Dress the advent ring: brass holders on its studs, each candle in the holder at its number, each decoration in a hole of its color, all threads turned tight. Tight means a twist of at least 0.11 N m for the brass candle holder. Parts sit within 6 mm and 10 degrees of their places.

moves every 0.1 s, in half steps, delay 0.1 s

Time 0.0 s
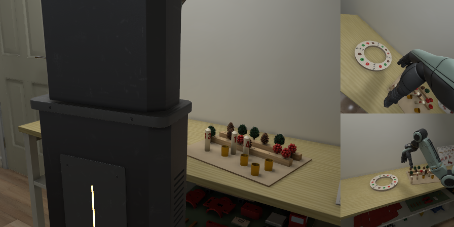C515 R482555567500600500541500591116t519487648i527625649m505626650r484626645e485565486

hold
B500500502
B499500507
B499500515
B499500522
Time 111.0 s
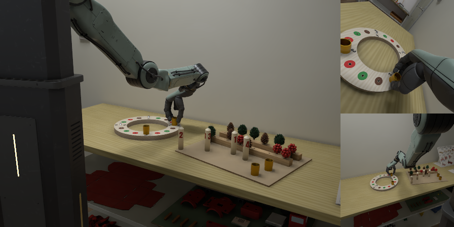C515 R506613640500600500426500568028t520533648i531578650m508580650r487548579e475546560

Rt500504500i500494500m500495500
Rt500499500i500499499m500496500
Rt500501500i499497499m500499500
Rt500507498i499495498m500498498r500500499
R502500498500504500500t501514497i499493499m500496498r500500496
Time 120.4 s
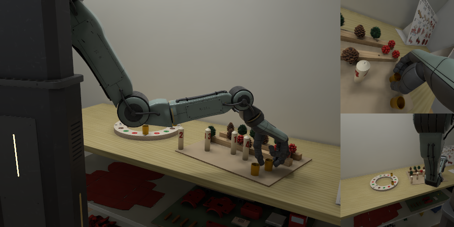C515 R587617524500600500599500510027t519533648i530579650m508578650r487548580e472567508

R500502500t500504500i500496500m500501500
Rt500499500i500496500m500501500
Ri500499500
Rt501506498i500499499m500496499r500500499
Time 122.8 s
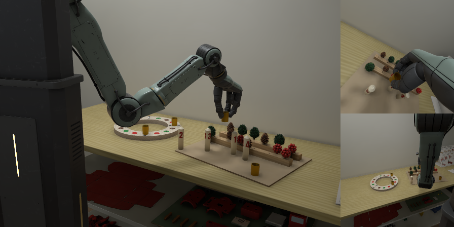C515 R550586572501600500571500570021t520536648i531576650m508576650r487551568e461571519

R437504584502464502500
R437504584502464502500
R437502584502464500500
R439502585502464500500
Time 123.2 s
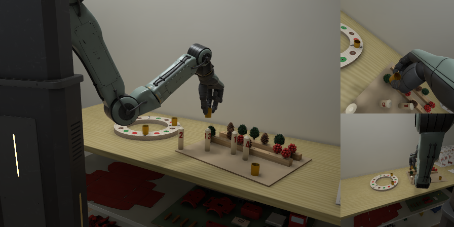C515 R536587590500600499550500587021t520536648i531576650m508576650r487551568e459570524

R439504585502464500500
R437502584502464502500
R437502584502464502500
R437502584502464500500
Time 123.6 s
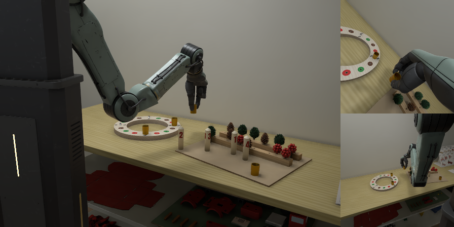C515 R522588608500600500524500597021t520536648i531576650m508576650r487551568e459569532

R436504586502464500500
R436502586502464500500
R437502584500466500500
R439502585500466500500
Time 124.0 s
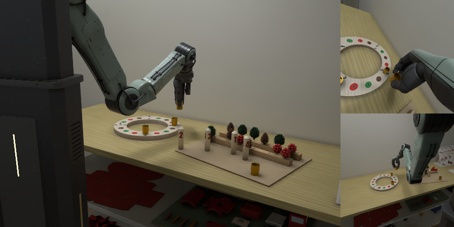C515 R507589627500600500497500600021t520536648i531576650m508576649r487551568e459565541

R436502586502466502500
R437502584502468502500
R437502584502468500500
R437506584502470500500t500513497i499493498
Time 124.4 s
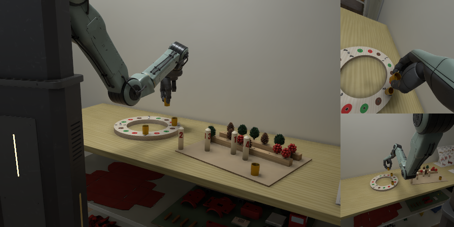C515 R493589646500600499472501596021t520536648i531576650m508576649r487551568e460558554

R439512583502470500500
R439522581502470500500
R444532578502474500500
R455548561502480500500
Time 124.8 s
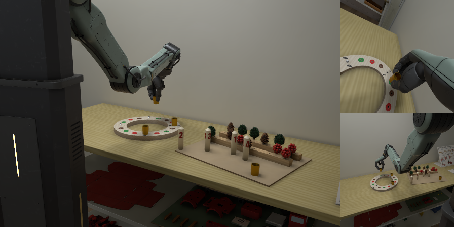C515 R479593664500600499450501587021t519536649i531575650m508576649r487551568e458549567

R470558544502486500500
R486554522502492500500
R497542508
R502524500
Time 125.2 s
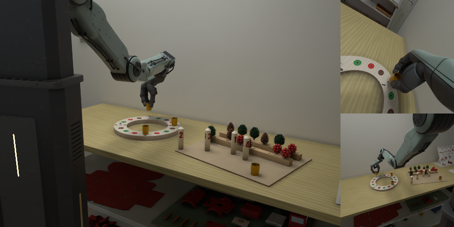C515 R473605672500600499442501582021t519536649i531575650m508576649r487551568e458544573

R500508498
hold
hold
R500506498
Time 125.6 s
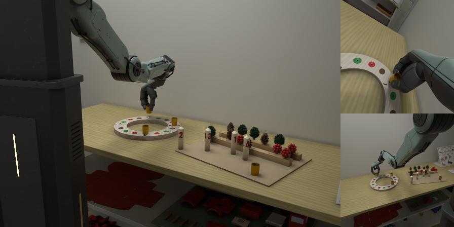C515 R473607672500600500442500582021t519536649i531575650m508576649r487551568e458544573

R500512498
R500514498
R500512498
R500512500502500498500
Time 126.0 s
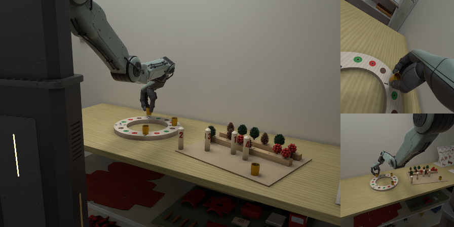C515 R473609671500600500442500582021t519536649i531575650m508576649r487551568e458544572

R500512500
R500512500500500500500
R500512500
hold
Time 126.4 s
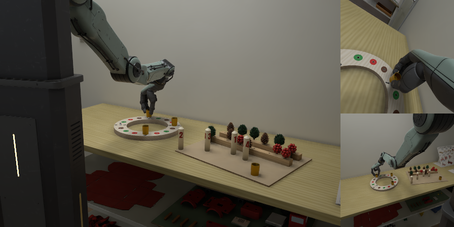C515 R473612671500600500442500582021t519536649i531575650m508576649r487551568e458544572

hold
hold
R498504498500514500500
R498504498500528500500
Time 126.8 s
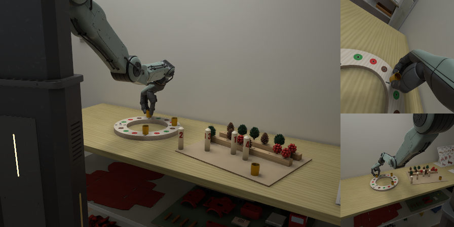C515 R473612671500600500446500584021t519536648i531575650m508576649r487551568e457546571

R498502498500540500500
R498504500500550500500
R498504500500556500500
R498502498500560500500t503514497
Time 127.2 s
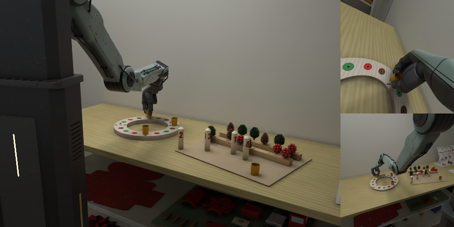C515 R473612671500600500478500598021t518536648i531575650m508576649r487551568e451555564

R498504500500562500500
R498504500500560500500
R498502498500560500500
R498504500498560500500
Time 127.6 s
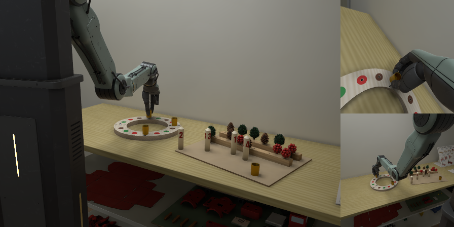C515 R473612671499600501524500597021t519537649i531576650m508576649r487551568e444560559

R498504500498558500500
R498504500500558498500
R496504499500560498500
R498504500498562500500
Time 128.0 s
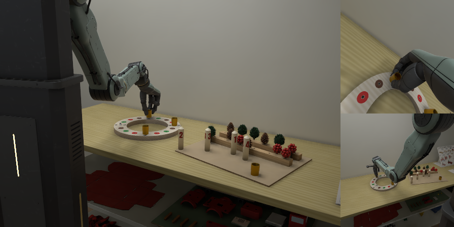C515 R473612672500600501563500578021t519537649i531576650m508576649r487551568e438560561

R498504500498564500500t503513496i498492497
R496504499498566500500
R496502499498564500500
R496502499498560498500
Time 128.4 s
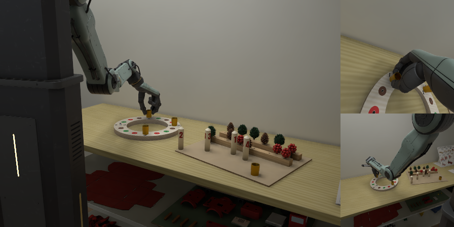C515 R473612672499600501592500540021t519537648i530576649m508576649r487551568e435553570

R496502499498552498500
R496502499498544500500
R496502499500534500500
R496502499500522500500t502511497i499492498m500493498r500500499
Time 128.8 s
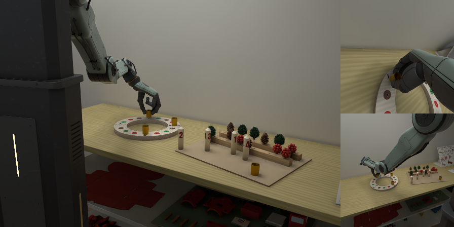C515 R473612672500600501600500508021t520537648i530576649m508576649r487551568e433544580

R498502500498514502500t501505499i500496499m500497499
Rt500499500i499500500m500500499r500500501
R498502500500496500500i500501500m500501500r500500501
R498502498500482500500
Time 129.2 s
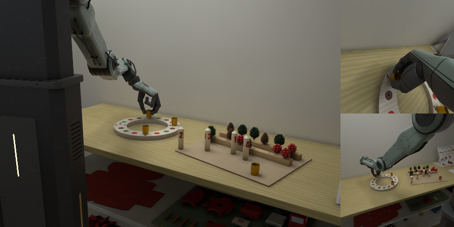C515 R473612672500600500600500503024t519535648i530578650m508578649r487551568e433541582

R498502498500472500500t500499500i500501500m500501500
R500502498500468500500t500498500i500501500m500502500
R502502498500460500500t500496500i499503500m500504500
R500500500500450500500i499503500m500503500
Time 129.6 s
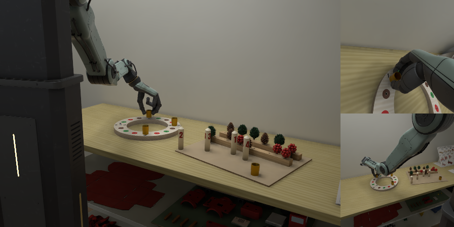C515 R473613671500600500596500528028t519533648i530580650m508580650r487551568e434550574

R500500500502442500500t500497500i500502500r500499502
R502500498502438500500r500498506
R502500498502436500500r500497508
R502500500500438502500r500499507
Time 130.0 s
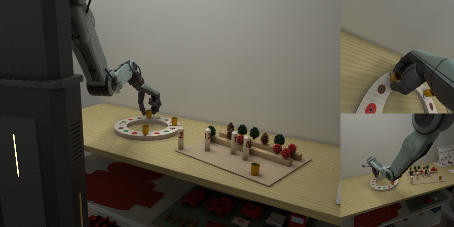C515 R473613671500600500573500568032t519531648i530582650m508582650r487549574e437559563

R500500500500440502500t500499500r500499505
R500500500502442500500r500500503
R502500498502442500500r500500502
R502498498500442502500
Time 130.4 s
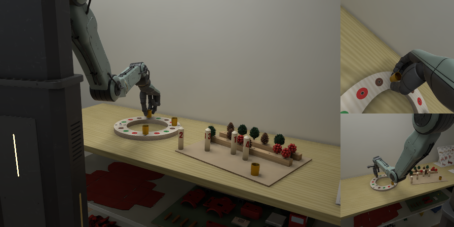C515 R473613671501600500536500593033t519530648i530582650m508582650r487548579e442561559

R502500500500442502500
R502500500502442502500
R502500500500442502500
R500500500500442502500
